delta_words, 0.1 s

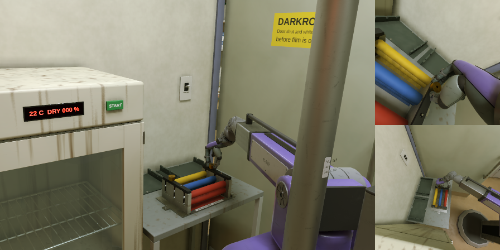R 133 541 1329, -1 100 -2, -65 1 76, 20, tips 15 29 122, 24 64 123, 7 64 123, -8 30 72, -17 30 63. Base. Camera 652, 1 26 96, 100 -5 0

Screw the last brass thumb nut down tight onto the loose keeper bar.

R left 1 up 1 away 1 cw 28 tipright 1 close 15t503516495i499493498m499489495r500499496l501499497 B500500500
